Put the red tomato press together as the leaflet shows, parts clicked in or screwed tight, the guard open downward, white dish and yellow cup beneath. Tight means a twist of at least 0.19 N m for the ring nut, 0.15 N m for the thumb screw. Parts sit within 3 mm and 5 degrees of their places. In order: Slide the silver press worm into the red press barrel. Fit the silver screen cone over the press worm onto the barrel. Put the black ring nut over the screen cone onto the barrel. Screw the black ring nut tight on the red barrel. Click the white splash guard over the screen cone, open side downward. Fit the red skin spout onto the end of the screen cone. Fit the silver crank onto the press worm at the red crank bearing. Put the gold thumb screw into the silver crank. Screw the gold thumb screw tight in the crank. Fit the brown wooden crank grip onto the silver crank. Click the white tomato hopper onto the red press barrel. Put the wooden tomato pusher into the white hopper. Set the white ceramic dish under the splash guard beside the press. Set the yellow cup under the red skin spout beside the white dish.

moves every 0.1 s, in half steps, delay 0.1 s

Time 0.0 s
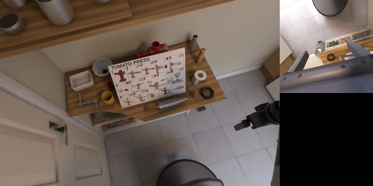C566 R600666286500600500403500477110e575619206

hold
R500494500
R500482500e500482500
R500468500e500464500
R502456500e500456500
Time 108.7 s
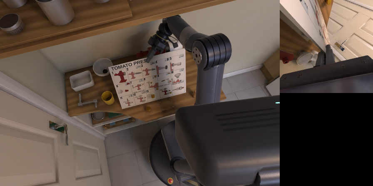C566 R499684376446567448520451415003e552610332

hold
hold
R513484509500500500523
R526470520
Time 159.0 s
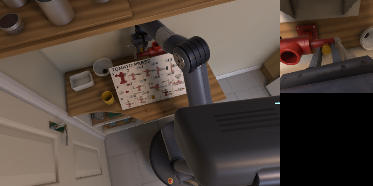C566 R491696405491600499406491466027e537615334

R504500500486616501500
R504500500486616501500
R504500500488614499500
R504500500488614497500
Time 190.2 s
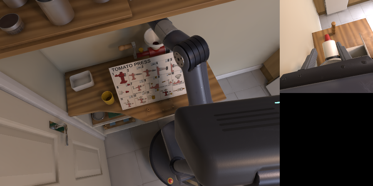C566 R536668418566575512525494403056e538617336

R578554501481518551500
R573550497485516555500
R567546492489514555500
R561544491491514553500
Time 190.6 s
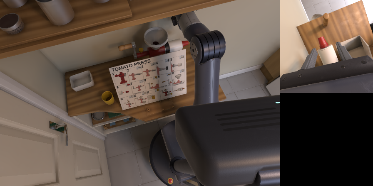C566 R556682419530595490513486402056e552617342

R559542489495514554500
R559540489497516556500
R559536487501518556500
R559536487503518556500
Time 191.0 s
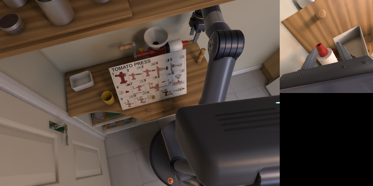C566 R569691417487598485508486401056e567616343

R558534485505518555500
R556534485505518553500
R554532485507520551500
R556530485511522551500
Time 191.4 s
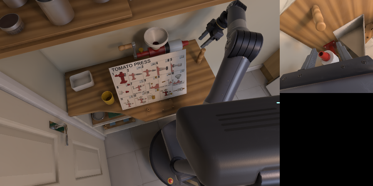C566 R581699415447585493498491400056e583619344

R558530485513524551500
R558528485513524551500
R558528485516524550500
R553524487518524544500
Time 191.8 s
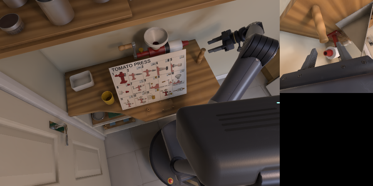C566 R593705412422561510485496401056e600626344

R533514491512516527500
hold
hold
hold
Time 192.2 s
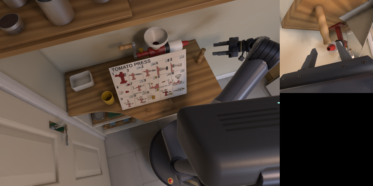C566 R600708411412542524474500404056e609633344

hold
hold
R496500498
R494500497
hold
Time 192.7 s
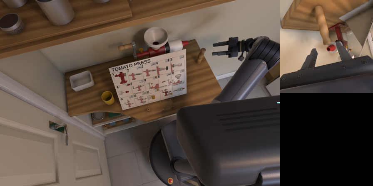C566 R600708410413542524474500404056e609632344

hold
hold
R476510504
R453522510
R447524513
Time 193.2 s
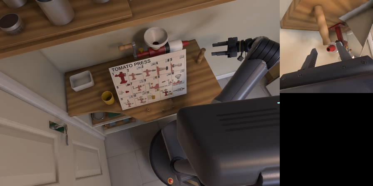C566 R598709411413542524474500404056e608632344

R451522512
R463518509
R473512506
hold
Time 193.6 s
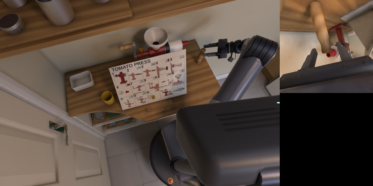C566 R588714413412542524474500403056e604633348

hold
R500498498
R498498498500502500460
R498498498500502500460
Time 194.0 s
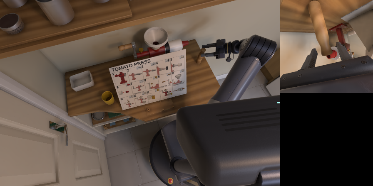C566 R586715414413542524474500404056e603633348

R500498498500500498460
R500500500500500498460
hold
hold
